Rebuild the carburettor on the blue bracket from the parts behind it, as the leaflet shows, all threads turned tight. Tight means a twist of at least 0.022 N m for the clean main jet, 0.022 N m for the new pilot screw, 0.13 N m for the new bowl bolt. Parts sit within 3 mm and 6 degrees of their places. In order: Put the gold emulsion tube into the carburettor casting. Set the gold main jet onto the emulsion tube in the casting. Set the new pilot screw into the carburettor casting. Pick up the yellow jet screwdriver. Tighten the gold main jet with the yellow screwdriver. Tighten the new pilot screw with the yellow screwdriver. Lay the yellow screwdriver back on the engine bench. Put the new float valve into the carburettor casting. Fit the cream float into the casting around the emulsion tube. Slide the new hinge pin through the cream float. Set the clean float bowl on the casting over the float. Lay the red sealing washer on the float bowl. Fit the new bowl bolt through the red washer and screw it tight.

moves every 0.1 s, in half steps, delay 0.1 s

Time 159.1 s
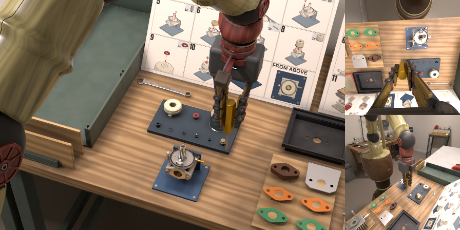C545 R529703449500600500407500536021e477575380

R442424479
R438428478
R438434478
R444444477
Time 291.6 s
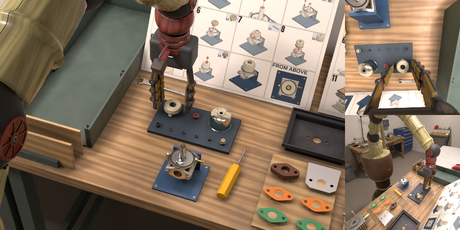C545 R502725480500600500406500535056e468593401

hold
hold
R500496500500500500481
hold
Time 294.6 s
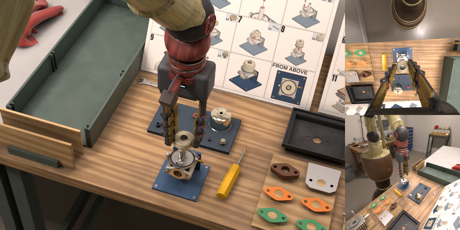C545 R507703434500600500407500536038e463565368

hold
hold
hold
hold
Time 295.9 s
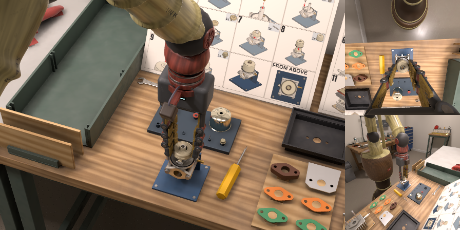C545 R506711435500600499406500535038e465568371

R497504497
hold
hold
hold
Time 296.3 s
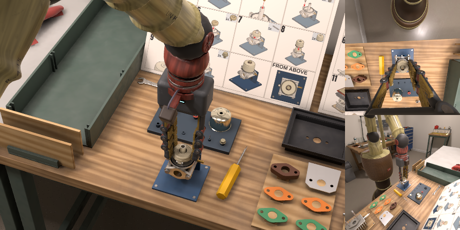C545 R506712434500600500406500535038e465569371

R498498499500500500510
hold
hold
hold
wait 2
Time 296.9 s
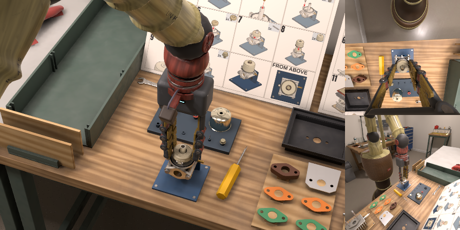C545 R506712434500600500406500535044e465569371

hold
hold
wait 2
R498472499
R500444500
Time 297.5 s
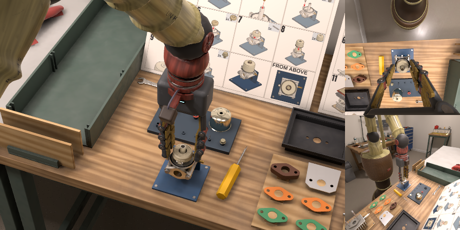C545 R506712434500600500406500535048e465569371

R500412500
R500404497501502498464
R502420501503504497500
R500450503501506498500
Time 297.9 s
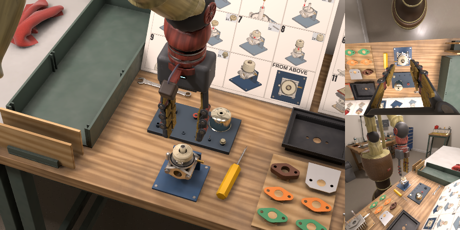C545 R507695435501600501407501536048e461563365

R502472504501508498500
R502478504503508497500
R502478504504508495500
R503476505505510494500
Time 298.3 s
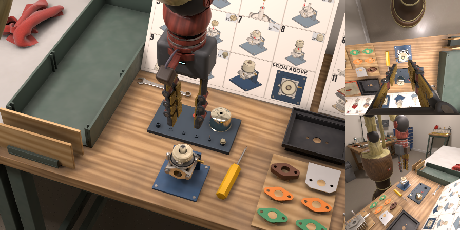C545 R507690436503600502409502541030e459560362

R507484513507522488500
R511498524512536482500
R518518535517550475500
R523532542520558472500
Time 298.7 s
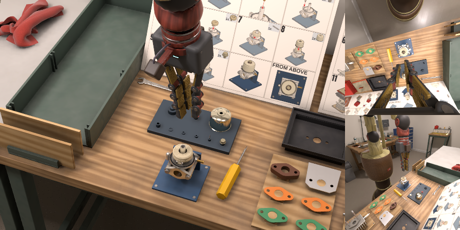C545 R509688440513599507418507557012e456559361

R521540543521560471500
R521540543522560469500
R521538540522560469500
R522538539522560469500
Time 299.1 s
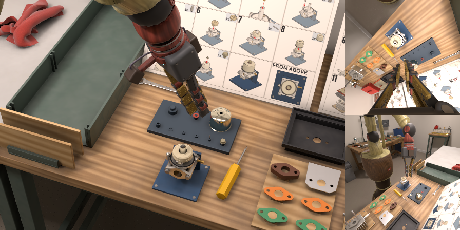C545 R514697448537593509452511587012e455564367

R522550539520558470500
R521564538520554470500
R517578530516542477500
R512582517513530484500
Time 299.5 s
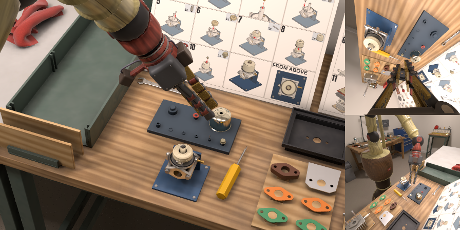C545 R518708456557582502491504599012e454578380

R506570505508516491500
R500554500505506494500
R498528499
R500510497
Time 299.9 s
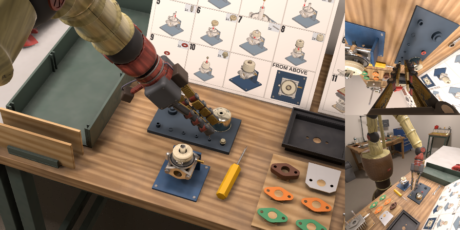C545 R519722458562579499501500600012e454590389

R501500498500500500500
hold
Re495528483
hold
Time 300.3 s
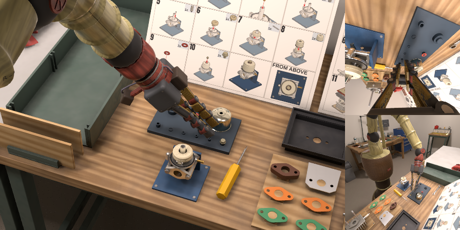C545 R519723458562579499501500600012e455592390

hold
hold
hold
hold
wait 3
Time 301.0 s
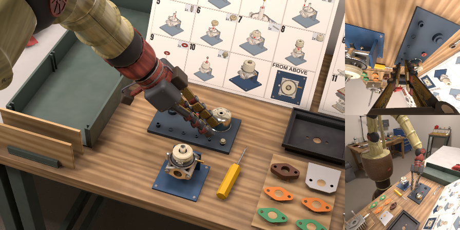C545 R519723458562579499501500600012e454592389

R500496497
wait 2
R504504495
R507512495
R508516496
R506510499
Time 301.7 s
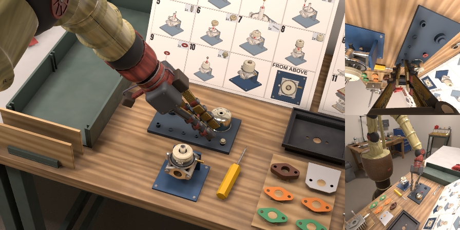C545 R520725458562579499501500600012e455593390

R501504498
R500498497
R500496497
hold
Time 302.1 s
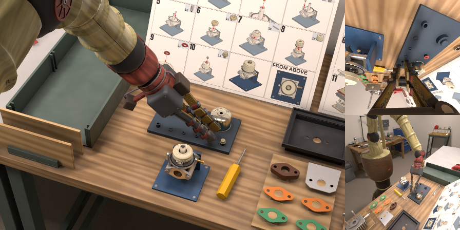C545 R521726458562579499501500600012e455594390

R501496498502500501488
Re495524491
R501496498500500500500
hold
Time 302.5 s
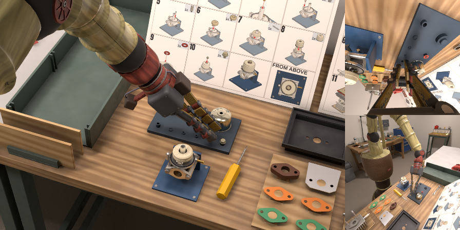C545 R521726458562579499501500600012e455595390

hold
hold
hold
hold
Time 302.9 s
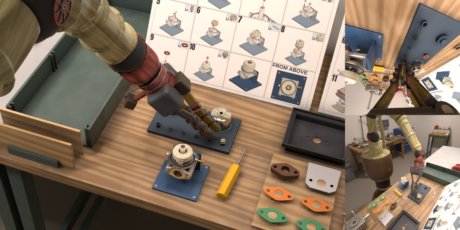C545 R521726458562579499501500600001e455595389

hold
hold
R500490497
R498480496
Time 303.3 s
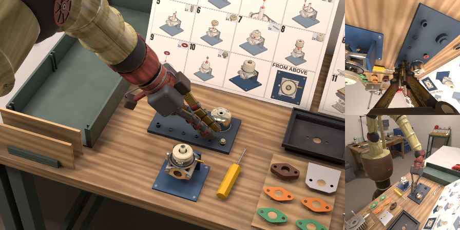C545 R521726458562579499501500600000e455595389

R497460497498498499500
R493448496495494496500
R474446494482482488500
R456452490468470479500
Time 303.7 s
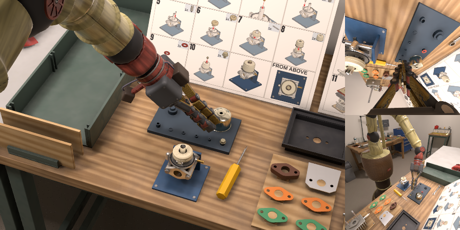C545 R520718458563578499498502600000e454591387

R446460490460462473500
R445464489459460472500
R445468489459460472500
R446468487459460472500
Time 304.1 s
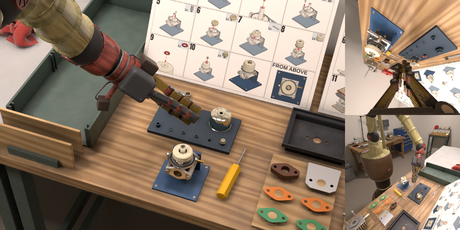C545 R509711456576564499475531592000e445589386

R446468487459460472500
R449470487459460472500
R453478482460460473500
R458486479460460473500
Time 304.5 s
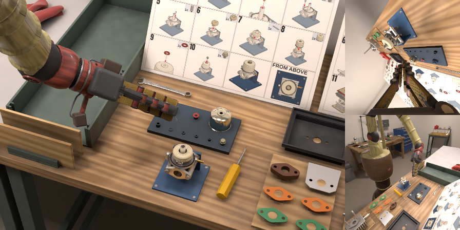C545 R498705454587549507461561569000e436588385

R466496469459460472500
R473506463459460472500
R481516456460460473500
R486522450460460473500
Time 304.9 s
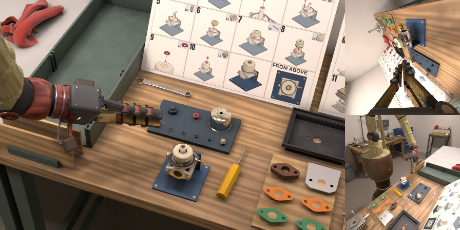C545 R491705447592535521460584536000e430588383

R489526447460460473500
R489526447460460473500
R489526450462464474500
R493526455466468478500
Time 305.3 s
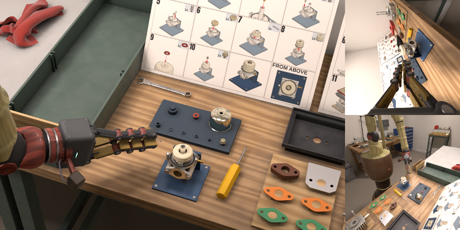C545 R489710437589526538472596500000e429591382

R504524467475476483500
R516522477485484490500
R525520485
R526516490
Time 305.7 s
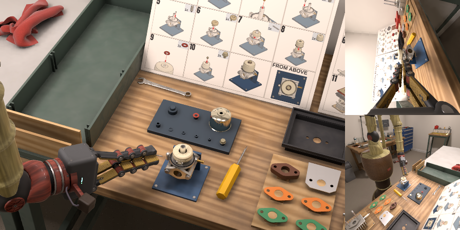C545 R490716431585523548484597481000e431596383

R517508495500500500500
hold
hold
R503496497
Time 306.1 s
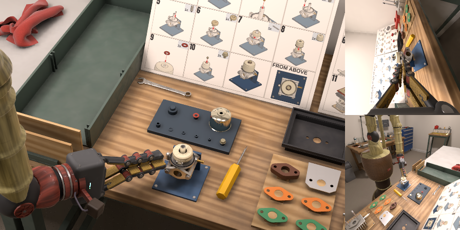C545 R492717431585523548485597481000e434598384

hold
Re499506492
hold
hold
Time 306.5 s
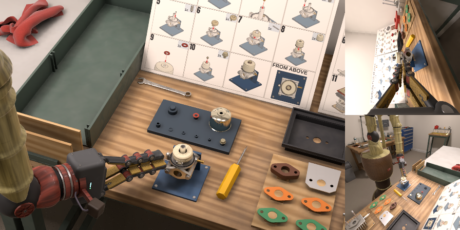C545 R493717431585523548485597481000e434598383

hold
hold
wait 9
R512496494
R521496494
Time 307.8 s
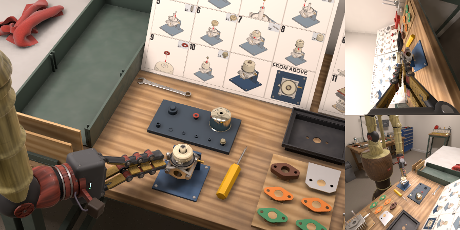C545 R493717431585523548485597481000e434598383

R521496494
R512498494
R507498498
R505498497
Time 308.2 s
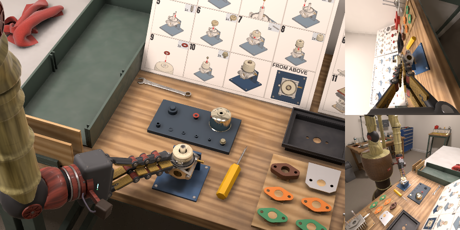C545 R496717430585523548484597481000e437598383

hold
hold
hold
R504496498
R505496497
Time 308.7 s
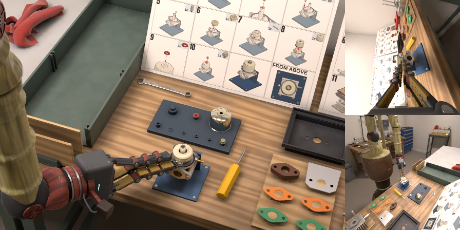C545 R496717430585523548484597481000e437598383

R505498497
R505498497
R505498497
hold
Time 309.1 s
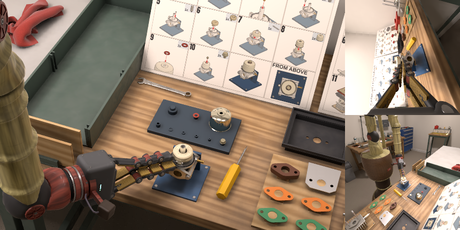C545 R497717430585523548484597481000e438598382

R503496497
hold
hold
R503496497500500500510
R503496497500500500503
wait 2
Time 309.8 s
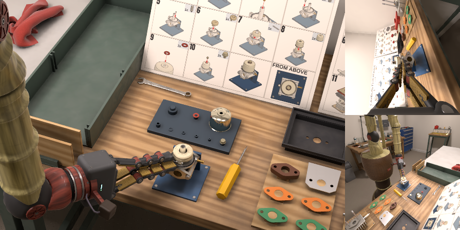C545 R498717430584524548484597480000e438597382

hold
hold
hold
hold
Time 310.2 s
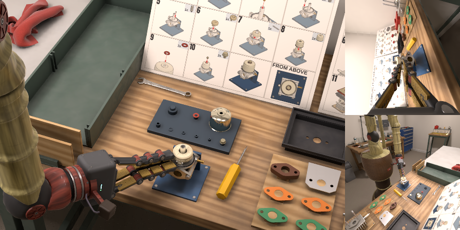C545 R497717430584523548484597481007e438597382

hold
hold
R502498491
R500496484500500500492
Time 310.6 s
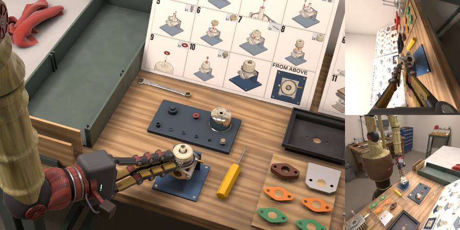C545 R497717430584523548484597480007e438597382

R492492478496500502500
R482488480488498506500
R480486489468492510500
R486488499451486516500
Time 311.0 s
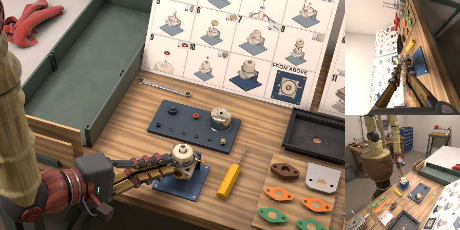C545 R496716427584526548483596477008e437594380

R493488505438482522500
R496488507433482525500
R495486509433482525500
R492486509436482525500
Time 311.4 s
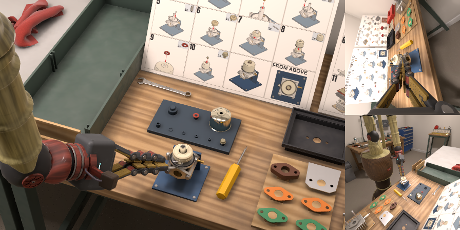C545 R493714427574555540476576440000e439576371

R494488508443484523500
R495490506448484522500
R496492505452486521500
R499492504461486525500
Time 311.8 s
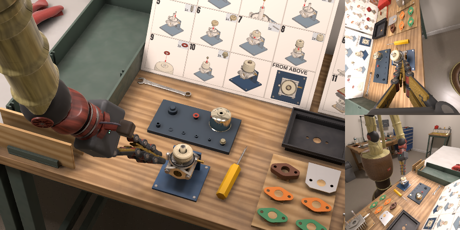C545 R492712429559578520476541412000e442564371

R499496504469488529500
R502496504475488531500
R502498504483490533500
R503500503498492534500
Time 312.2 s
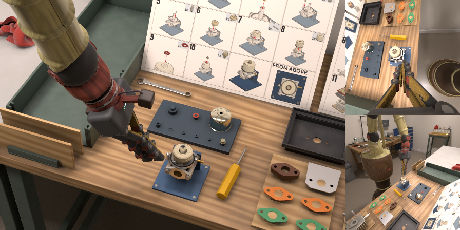C545 R491711431542591505479515403000e447559374

R504502501508496535500
R504502501512498533500
R507506504513498531500
R511512506513498529500
